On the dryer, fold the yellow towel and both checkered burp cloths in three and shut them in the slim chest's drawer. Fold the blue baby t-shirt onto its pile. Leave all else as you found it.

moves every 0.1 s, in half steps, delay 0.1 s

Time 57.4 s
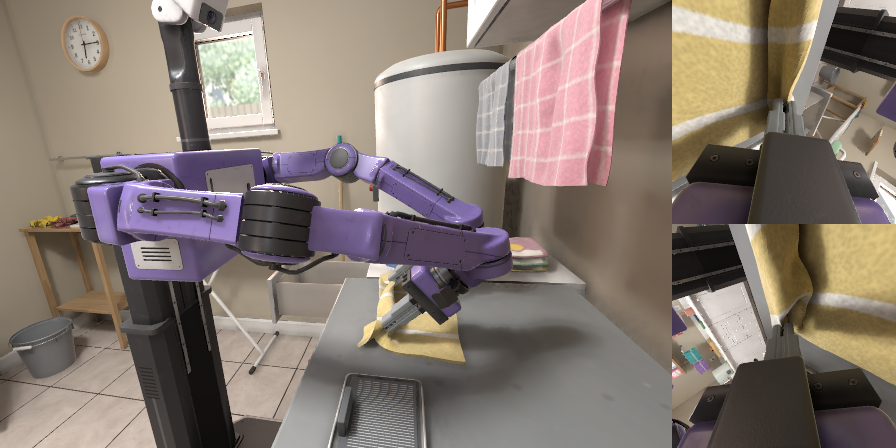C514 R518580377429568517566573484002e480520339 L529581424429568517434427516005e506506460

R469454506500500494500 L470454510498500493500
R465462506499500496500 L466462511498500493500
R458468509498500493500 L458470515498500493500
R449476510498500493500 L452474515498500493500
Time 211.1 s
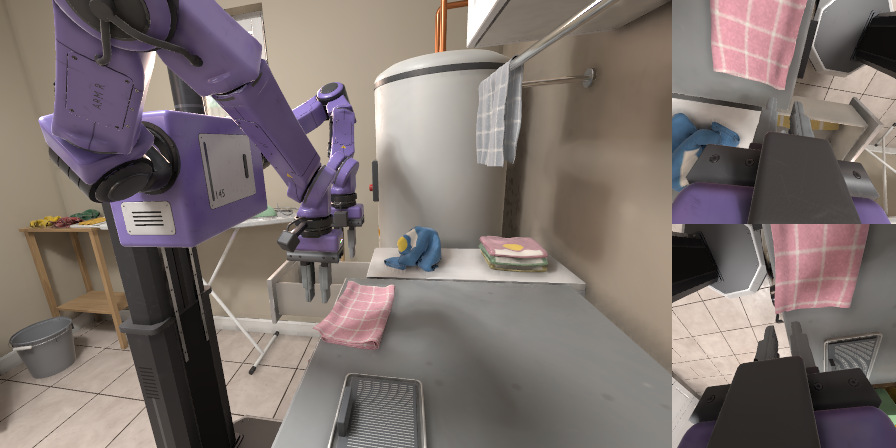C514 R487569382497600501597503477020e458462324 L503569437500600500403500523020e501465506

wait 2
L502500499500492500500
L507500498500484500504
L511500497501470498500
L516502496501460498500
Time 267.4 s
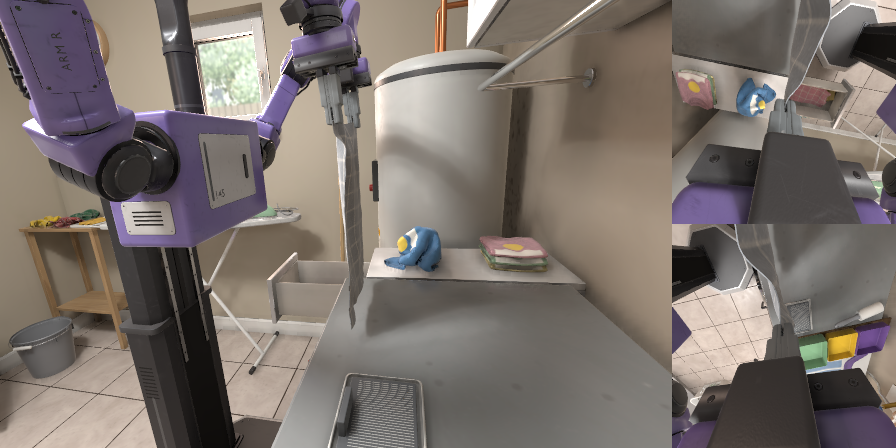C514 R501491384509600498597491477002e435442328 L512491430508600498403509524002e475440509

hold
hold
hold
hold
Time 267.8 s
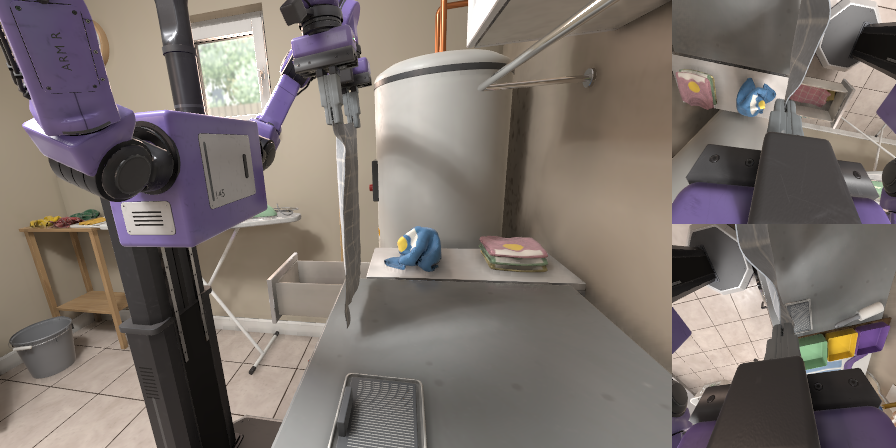C514 R501491384509600498597491477002e435442328 L512491430508600498403509524002e475440509

hold
hold
hold
hold
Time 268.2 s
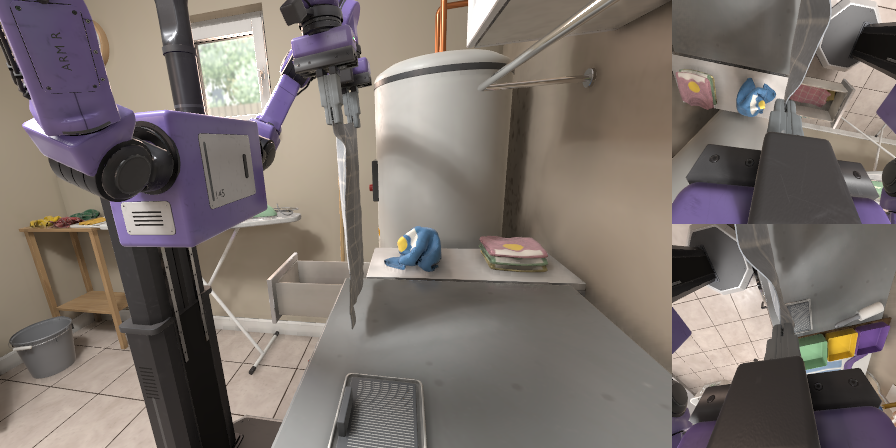C514 R501491384509600498597491477002e435442328 L512491430508600498403509524002e475440509

hold
R514498496499500498500 L514498496499500496500
R529494492498500493500 L529498492498500493500
R553492484496500486500 L554496486498500487500
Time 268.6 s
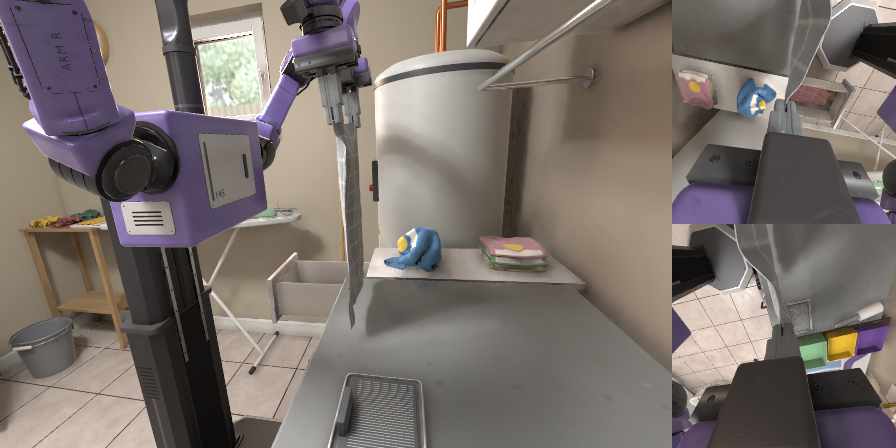C514 R503490384510599497597489477002e436442328 L514490430510599498403511524002e476440508

R573492479495500480500 L572496481495500482500
R584492475495500476500 L586496477495500476500
R591492474495500474500 L591498474493500473500e526510481
R593492475493500473500 L593496475493500473500e526512481
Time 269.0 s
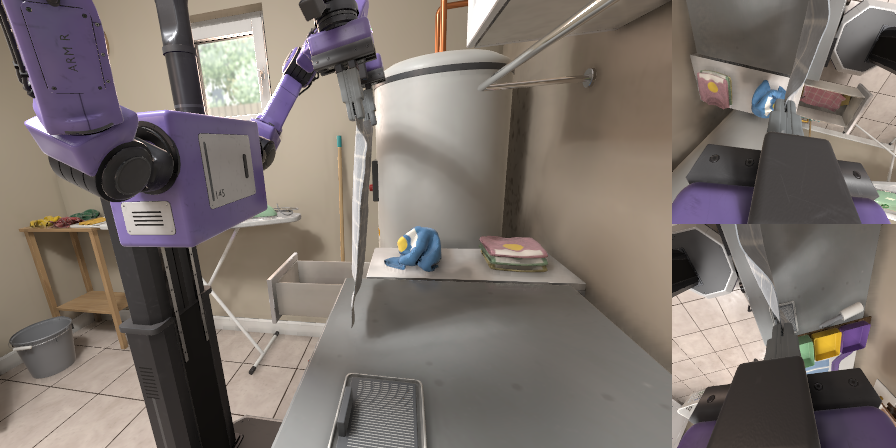C514 R513489381520598495595480478002e439443329 L524490427520598496405520523002e478440505

R593494475493500473500 L595496475493500473500e528514481
R597496474493500473500 L597498476493500473500e528514477
R601498473493500475500 L601500475493500475500e530516475
R608500473495500476500 L608502473493500475500e534520470
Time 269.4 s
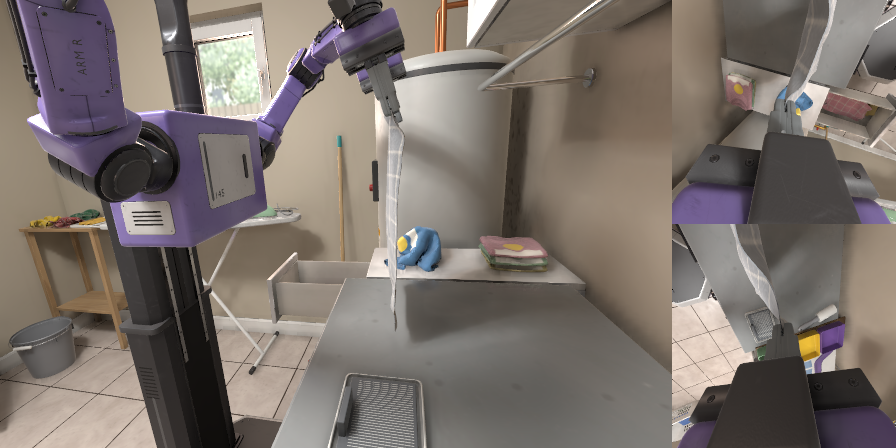C514 R527488377532594492592467478002e444445330 L538490423532594493408533522002e483442502

R612502472495500476500 L612502472493500475500e535522464
R610506472495500476500 L610506472495500476500e535524464
R603510474495500476500 L605508474495500476500
R586512477495500476500 L586512477494500477500
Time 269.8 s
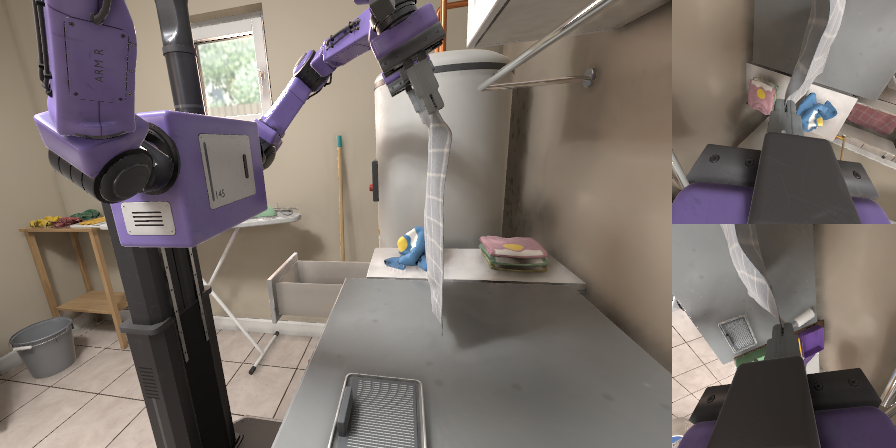C514 R546490373544589489587455479002e451448333 L557491419544589490413545521002e488446497

R563518483494500477500e524520497 L563518483493500479500
R529534494496500486500 L528534491
R498552501500500494500 L498552501498500493500
R472568509501500502500 L473570507501500502500
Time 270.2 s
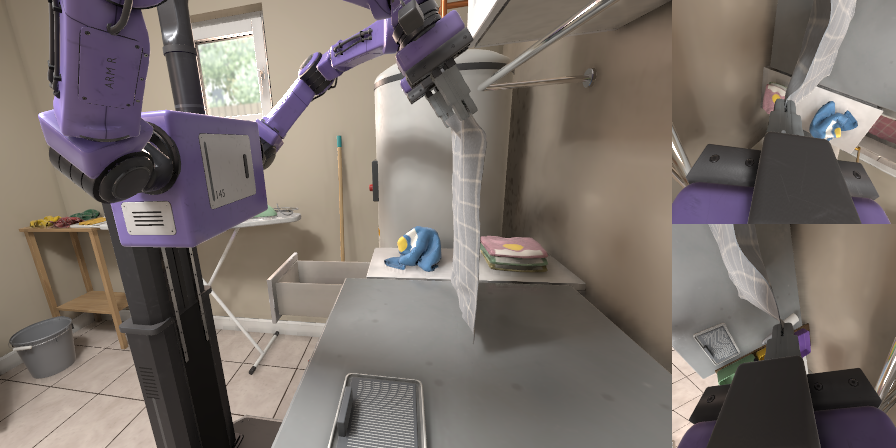C514 R551494371550586488584449480002e454450332 L562495418550586488416551520002e490448495

R457576511502500509500 L457576511502500509500e504508522
R449578512504500514500 L449578512504500514500
R442574512503500518500 L442574514503500518500
R437570515505500518500e493510481 L437570517505500520500
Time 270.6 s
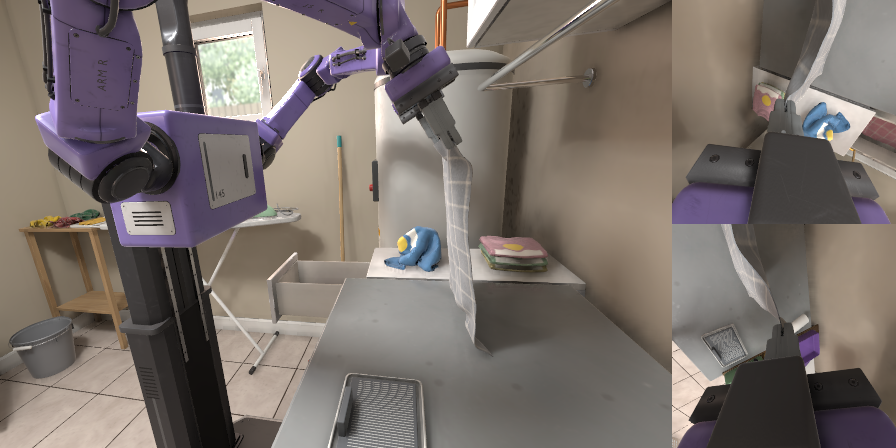C514 R544505373545588489586453479002e452451329 L555506419545589489414547521002e491449498

R432566518505500520500e493508481 L432566518505500520500
R430564517505500520500e493510481 L430562517505500520500
R428562519505500520500 L428562519505500520500
R426562518507500521500 L426562518507500521500
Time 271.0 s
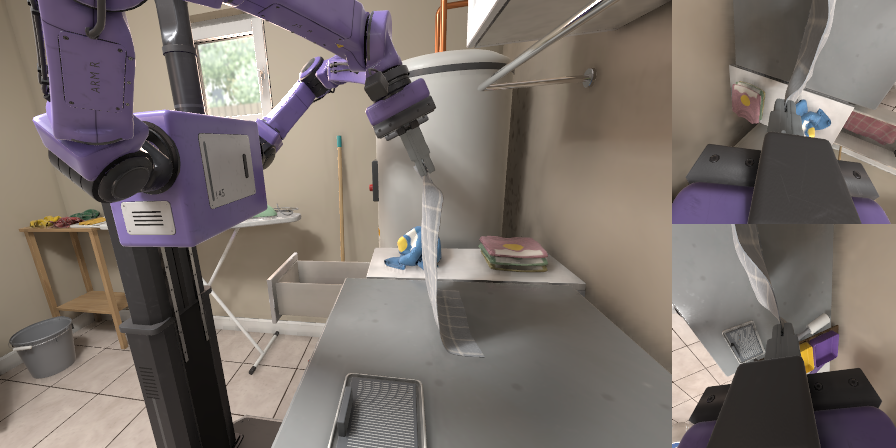C514 R534515375537593491590462479002e451453326 L545516422536593491410537522002e490449501

R426560518506500523500 L425562520507500521500
R426560518506500523500 L426560518507500521500e502506513
R426560518504500522500 L426560518504500522500
R428562519504500522500 L429562517506500523500
